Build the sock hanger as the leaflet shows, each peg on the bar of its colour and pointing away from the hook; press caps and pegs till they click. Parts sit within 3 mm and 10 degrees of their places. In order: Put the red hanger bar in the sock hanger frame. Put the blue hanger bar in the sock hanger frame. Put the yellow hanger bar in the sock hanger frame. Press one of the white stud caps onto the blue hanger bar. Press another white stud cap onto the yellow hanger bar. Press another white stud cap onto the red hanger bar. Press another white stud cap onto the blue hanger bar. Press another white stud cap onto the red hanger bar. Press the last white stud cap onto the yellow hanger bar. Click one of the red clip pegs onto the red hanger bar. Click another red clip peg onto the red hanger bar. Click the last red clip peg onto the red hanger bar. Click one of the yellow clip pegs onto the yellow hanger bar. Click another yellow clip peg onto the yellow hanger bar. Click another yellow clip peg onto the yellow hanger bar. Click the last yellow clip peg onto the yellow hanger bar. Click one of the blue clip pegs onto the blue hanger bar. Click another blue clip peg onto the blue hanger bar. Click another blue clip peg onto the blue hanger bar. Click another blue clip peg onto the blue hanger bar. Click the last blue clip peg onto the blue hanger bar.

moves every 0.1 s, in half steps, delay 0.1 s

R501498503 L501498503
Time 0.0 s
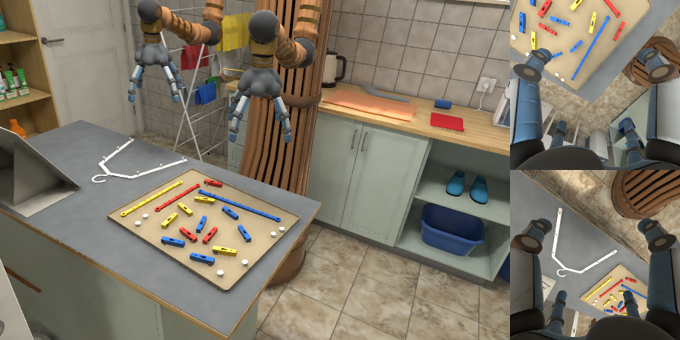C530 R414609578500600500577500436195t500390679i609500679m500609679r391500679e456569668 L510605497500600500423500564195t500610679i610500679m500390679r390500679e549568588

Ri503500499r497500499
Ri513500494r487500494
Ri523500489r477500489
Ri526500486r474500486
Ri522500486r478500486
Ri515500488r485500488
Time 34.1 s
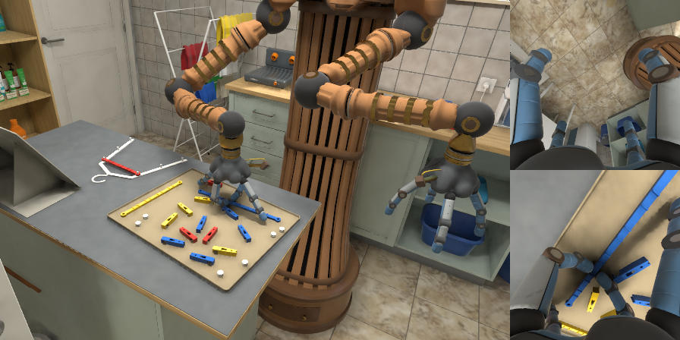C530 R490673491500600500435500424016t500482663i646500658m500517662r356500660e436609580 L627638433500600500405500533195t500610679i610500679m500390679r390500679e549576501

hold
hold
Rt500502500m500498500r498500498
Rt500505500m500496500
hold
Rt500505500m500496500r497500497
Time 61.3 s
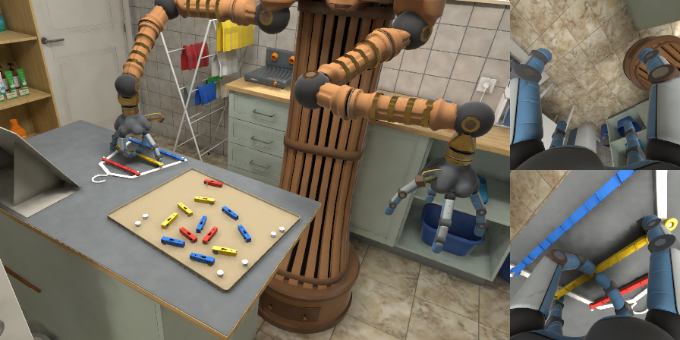C530 R393671561501600500460500409007t500487662i616500677m500514662r380500676e418540643 L627638433500600500405500533195t500610679i610500679m500390679r390500679e549576500

hold
R502500501t499505496i499500500m501490493
R503502502t499504497m501493495
R503506502t500503498m502494496
R502506501t500502498m501495497
R503506499t500501499i503500499m501496498r501500500e496504491
R504506500i505500498m500497498r499500499
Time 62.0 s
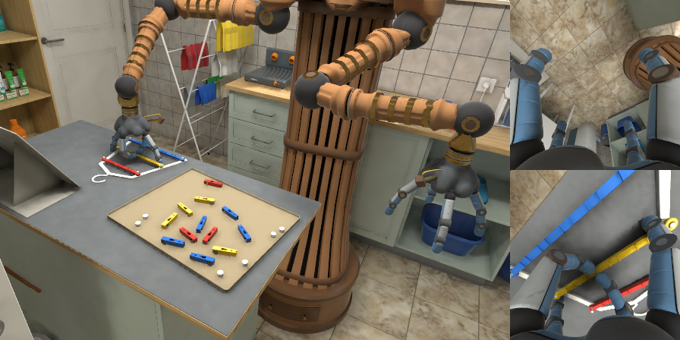C530 R393672561501600500460500408008t500486662i616500677m501514662r381500676e418541643 L627638433500600500405500533195t500610679i610500679m500390679r390500679e549576500

R503506502i507501496r496500498
Ri507500496r494500497
Rt500501499i507500496m500498498r493500496
Ri507500496r494500496
Ri507500496r495500497
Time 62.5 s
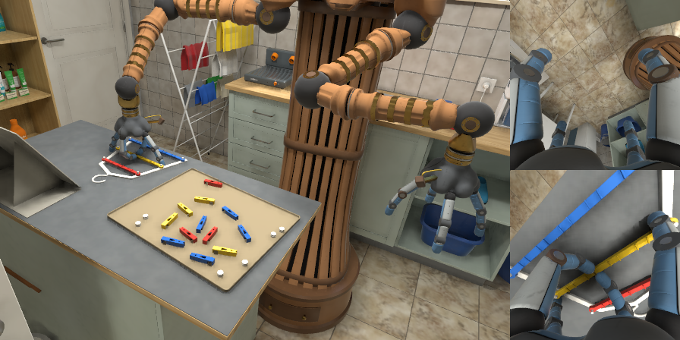C530 R393673561500600500460500409009t500486663i623500673m501514663r374500672e417541642 L627638433500600500405500533195t500610679i610500679m500390679r390500679e549576500

Ri507500496r496500498
Ri507500496r497500498
Rm499498499r498500499
Ri506501496r498500499
hold
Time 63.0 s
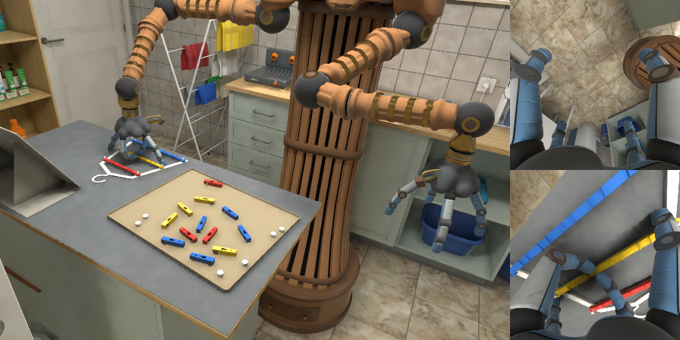C530 R393673561501600500460500408009t500486662i628499671m501514662r368500669e417541642 L627638433500600500405500533195t500610679i610500679m500390679r390500679e549576500

Rr499500499
hold
Ri502500499m500499499r499500499
Rt500501500i500500501m500499500r499500500
Rt500499500i499500500m500501500
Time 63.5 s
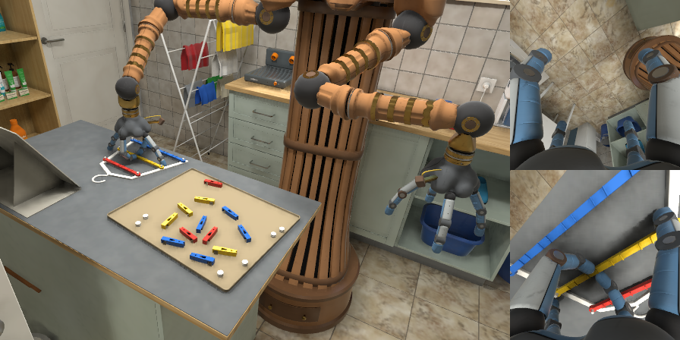C530 R393673561500600500460500408009t500486662i629500670m501515663r366500667e417541642 L627638433500600500405500533195t500610679i610500679m500390679r390500679e549575500

Rt500498500m500502500r501500501
Rt500497500i500500499m500503500
hold
Ri507500496r496500497
Rt500499500i512500493r492500494
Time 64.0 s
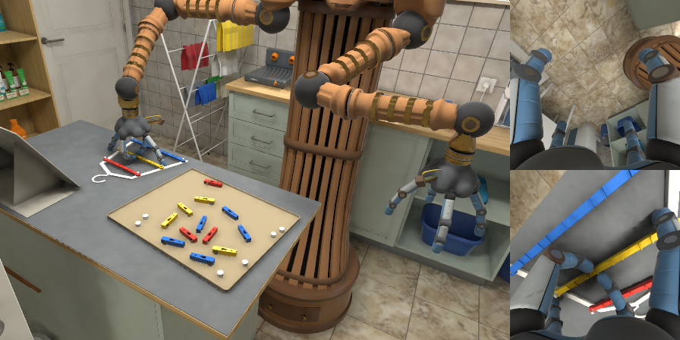C530 R393673561501600500460500408015t500483663i629500670m501517663r366500668e417541642 L627638433500600500405500533195t500610679i610500679m500390679r390500679e549576500

Ri512500492m499501500r492500493
R503496499i509500493r493500494
R503488499i505500496r495500495
R502472501r496500496
R503460502
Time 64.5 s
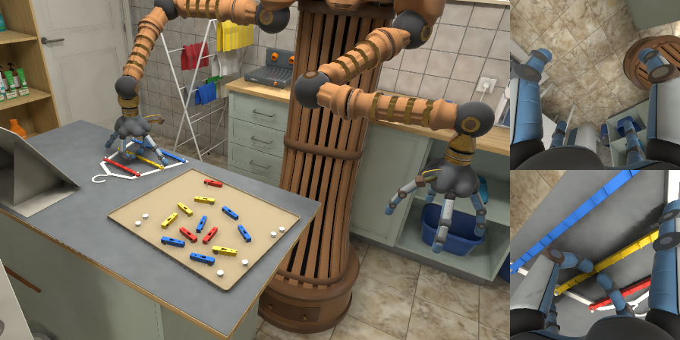C530 R393672561501600500460500409017t500482663i642500661m500518663r357500660e417541643 L627638433500600500405500533195t500610679i610500679m500390679r390500679e549576500

R503450502i503500497r498500498
R503450502e502466501
R502456501
R503470499500500500500
R502486501
